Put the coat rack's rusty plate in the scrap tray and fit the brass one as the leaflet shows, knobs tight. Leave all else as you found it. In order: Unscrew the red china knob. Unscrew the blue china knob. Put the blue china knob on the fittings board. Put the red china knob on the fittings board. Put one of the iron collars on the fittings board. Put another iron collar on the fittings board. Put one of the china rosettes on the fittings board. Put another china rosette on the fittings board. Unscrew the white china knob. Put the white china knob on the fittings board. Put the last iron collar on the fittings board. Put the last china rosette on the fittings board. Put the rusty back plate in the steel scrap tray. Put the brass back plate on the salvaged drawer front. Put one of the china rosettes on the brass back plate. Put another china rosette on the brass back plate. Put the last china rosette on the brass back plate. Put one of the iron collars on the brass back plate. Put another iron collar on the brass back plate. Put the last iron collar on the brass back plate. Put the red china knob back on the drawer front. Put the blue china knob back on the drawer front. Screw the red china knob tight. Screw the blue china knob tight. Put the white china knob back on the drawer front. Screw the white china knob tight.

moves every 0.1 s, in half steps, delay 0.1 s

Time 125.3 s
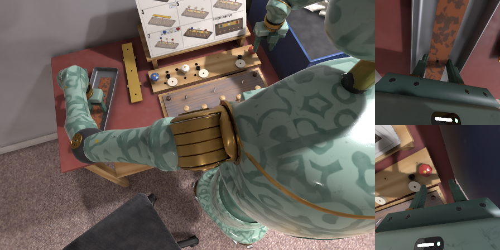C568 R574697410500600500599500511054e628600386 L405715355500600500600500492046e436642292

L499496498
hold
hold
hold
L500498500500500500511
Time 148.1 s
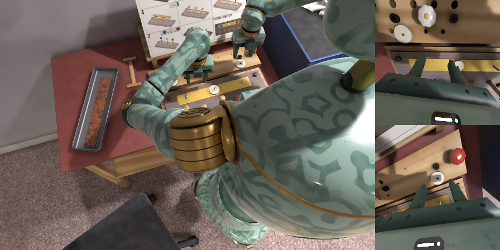C568 R554700404500600500599500511054e611604385 L503700377500600500600500508054e460657321

L405504524500496500500e471488480
L420502521500496500500e478490486
L439500517
L462500509501498502500
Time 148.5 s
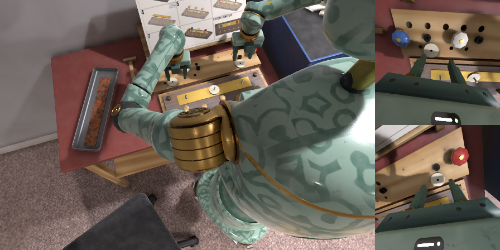C568 R554702404500600500599500511054e610606385 L485701382500600500599500511054e454654317

hold
R500500500
hold
hold
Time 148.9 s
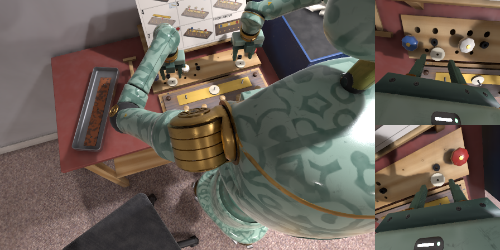C568 R554702404500600500599500511054e610606385 L481701383500600500599500511054e453654316

L500500500
R502502499 L500502500
R502516499 L500516500
R500530500 L502530499
R499538498 L502538499
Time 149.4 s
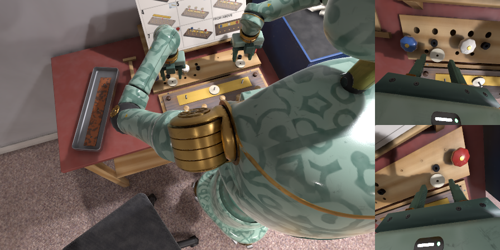C568 R554705404500600500599500511054e610607385 L481704383500600500599500511054e454654316

R499536498 L499536498
R500526500 L499526498
R500514500 L500514500
R502506499 L500506500
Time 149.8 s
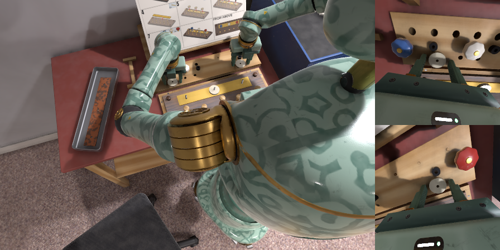C568 R554711404500600500599500511054e608613384 L481711383500600500599500511054e456657315

hold
hold
R499498498500500500460 L499498498500500500460
R500498500500500500460 L499498498500500500460
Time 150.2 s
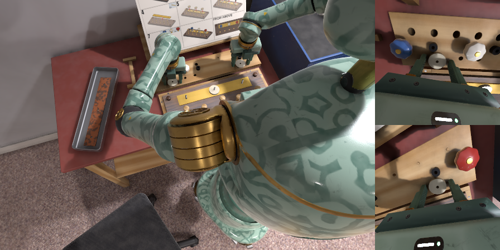C568 R554712404500600500599500511052e608614384 L481711383500600500599500511054e456658315

R500498500500500500460 L502498499500500500460
L502500499500500500490
L500500500500500500490
L500498500500500500490
hold
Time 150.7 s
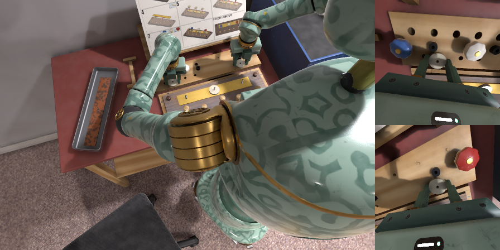C568 R554712404500600500599500511040e608613384 L481711383500600500599500511040e456657315

hold
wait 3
R499480498 L499480498
R501458497 L501458497
R500444496 L502446495
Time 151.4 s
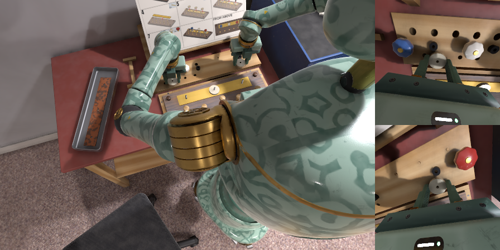C568 R554709404500600500599500511040e609612385 L481708383500600500599500511040e456657315

R500446487 L507448490
R498464468 L519464474
R499484445 L530484455e488502479
R497494422 L542496434e488510470
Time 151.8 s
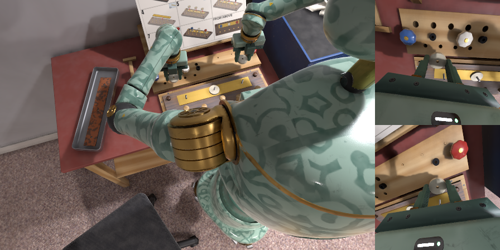C568 R554700399500600500599500511040e611604385 L484699379499600500599500511040e452653315

R498498409 L551500424e487508466
R498502419 L544502433e490504474
R499504441 L533504452e496504482
R500510467 L518510472
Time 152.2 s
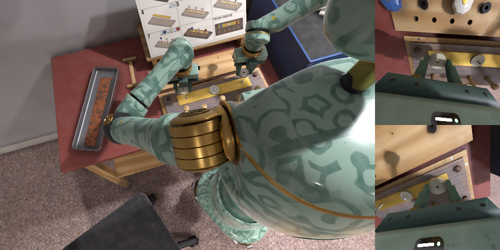C568 R553700382500600500599500511040e611601385 L493699365500600500599500511040e449654309

R500514487 L508514490
R500510496 L503510497
hold
R500500500 L500500500
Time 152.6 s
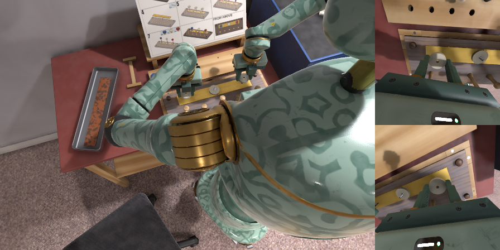C568 R553702379500600500599500511040e610602385 L495702363500600500599500511040e450656307

hold
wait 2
R500502500 L500502500
R501506502 L500504500
R501506502 L500506500
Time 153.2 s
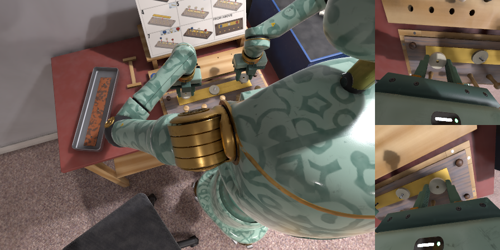C568 R553702379500600500599500511040e609603385 L495702363500600500599500511040e450656307

R500506500 L499506498
R499506498 L499506498
R499506498 L499506498
L500504500
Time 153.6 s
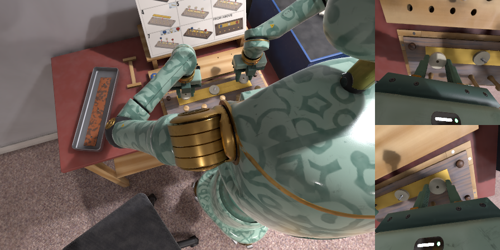C568 R553704379500600500599500511040e609604385 L495703363500600500599500511040e450657306

hold
hold
hold
R502502499 L499502498
R502506499 L499506498
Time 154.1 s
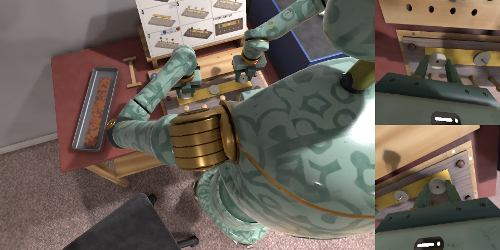C568 R553705379500600500599500511040e609604385 L495704363500600500599500511040e451657306

R500508500 L500508500
R499510498 L500510500
R499510498 L500510500
R500510500 L500508500
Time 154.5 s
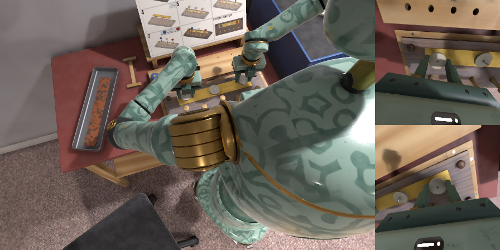C568 R553706379500600500599500511040e609606385 L495706363500600500599500511040e451658306

R502508499 L499508498
R502510499 L499510498
R500510500 L500510500
R500510500 L500510500
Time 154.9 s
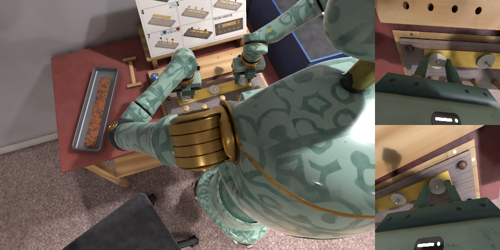C568 R553709379500600500599500511040e608607385 L495708363500600500599500511040e452659305

R500506500 L499508498
hold
R501500497 L500500500
hold
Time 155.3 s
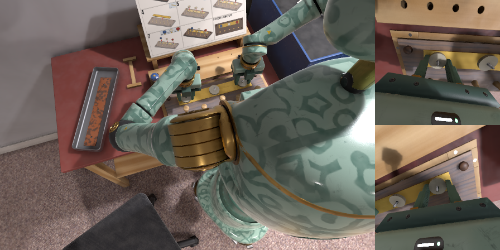C568 R553710380500600500599500511040e608609385 L495710363500600500599500511040e452659305

hold
R500500500500500500514 L500500500500500500514
hold
hold
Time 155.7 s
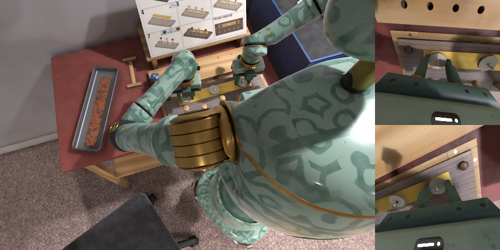C568 R553710379500600500599500511042e608609385 L495710363500600500599500511051e452659305

hold
R500488500 L502488499
R500470500 L502472499
R501458502 L498458501
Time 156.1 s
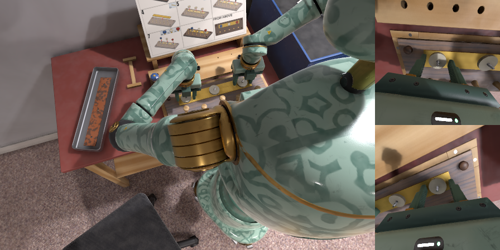C568 R553710379500600500599500511054e608608385 L495709363500600500599500511054e452659305

R501454506 L495454504
R500464520500500500495 L488464517500500500495e494486516
R501482541 L479482532
R503496565500500500493 L467496553500500500492
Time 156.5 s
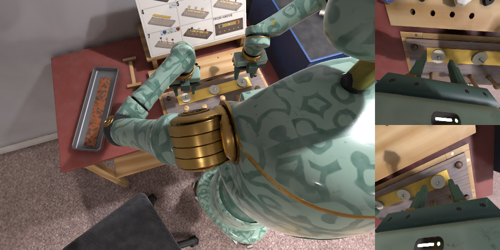C568 R553701381500600500599500511049e610602385 L494700365500600500599500511050e450655308

R503502584 L454502572
R502504596500500500493 L448506579500500500493
R502506596 L446506580e525500539
R503506582500498500497 L453504570503500501497
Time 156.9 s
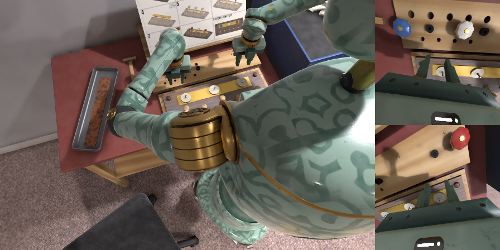C568 R554701398500600500599500511035e611604385 L485701378500600499599500511035e452654315

R502502563 L464502552
R501500537 L479502532
hold
R501500502
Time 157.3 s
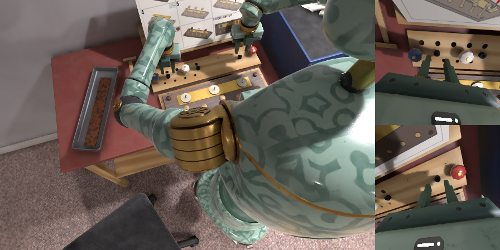C568 R554702412500600499599500512032e609609385 L477702390500600500599500511032e456653321

L499498498
hold
hold
R499516498 L500516500
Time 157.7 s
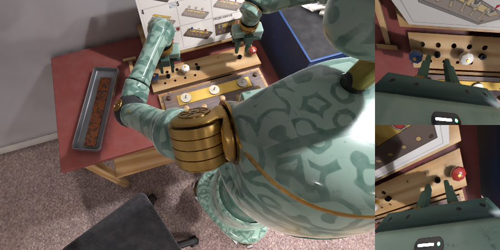C568 R554702413500600500599500512032e608609385 L476702390500600500599500511032e456653321

R499532498 L500532500
R500540500 L502540499
R502536499 L502536499
R502526499 L501526497
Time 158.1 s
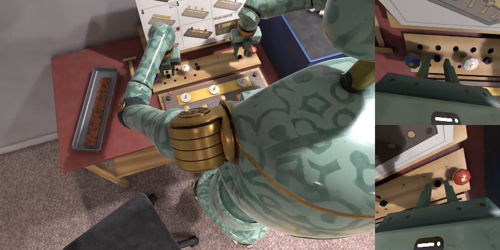C568 R554709413500600499599500512032e607613384 L477709391500600500599500511032e458655321

R500514500 L500514500
R499506498 L500506500
hold
hold
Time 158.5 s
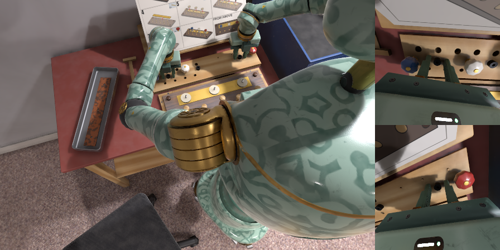C568 R554712413500600499599500512032e606616384 L476712391500600500599500511032e459657320

R500498500500502500468 L502498499500500500468
hold
L500498500
hold
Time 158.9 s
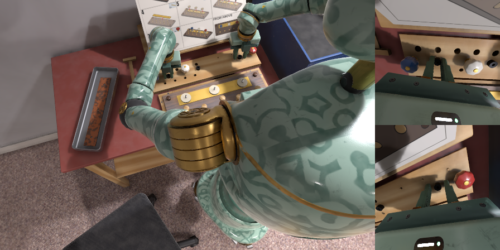C568 R554712413500600499599500511031e606616384 L477712391500600500599500511016e459657320

hold
hold
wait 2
R502480499 L499480498
R502460499 L501460497
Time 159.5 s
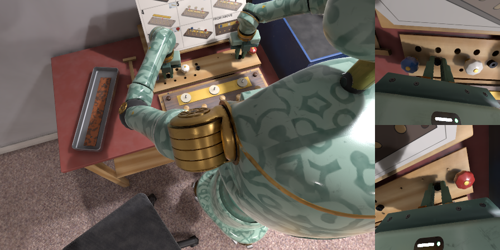C568 R554712413500600499599500511017e606616384 L477711391500600500599500511016e459657320

R500446496 L503448497
R499446489 L505446491
R499462474500498500500 L514460478
R500480452 L525480460
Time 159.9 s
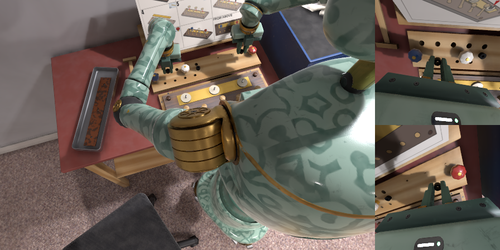C568 R554701411500600500599500511017e609609385 L477700389499600501599500511016e456653321

R499492426500500500500 L540494438
R497498407 L550500422e486512460
R496502401 L556502415
R498502404 L555502418
